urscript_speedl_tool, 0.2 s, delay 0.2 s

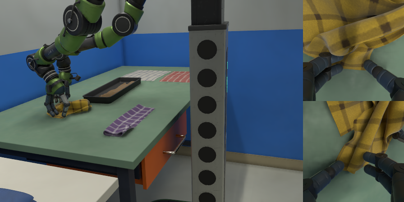R -452 376 1353, -11 84 -53, -17 -54 -83, 31, tips 0 -24 145, 12 24 147, -12 24 147. L -419 387 1201, 0 100 0, 90 0 -43, 32, tips 0 25 145, 12 -24 146, -12 -24 146. Base. Camera 1204, -1 28 96, 100 5 0

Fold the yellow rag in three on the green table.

speedl(in_tool([0.000, 0.000, 0.000, 0.00, 0.00, 0.00]), a=5) # right
rq_move(183) # right
set_thumb([0.000, 0.000, 0.000]) # right
set_index([0.000, 0.000, 0.000]) # right
set_middle([0.000, 0.000, 0.000]) # right
speedl(in_tool([0.000, 0.000, 0.000, 0.00, 0.00, 0.00]), a=5) # left
rq_move(207) # left
set_thumb([0.000, 0.000, 0.000]) # left
set_index([0.000, 0.000, 0.000]) # left
set_middle([0.000, 0.000, 0.000]) # left
set_base([0.000, 0.000, 0.00])
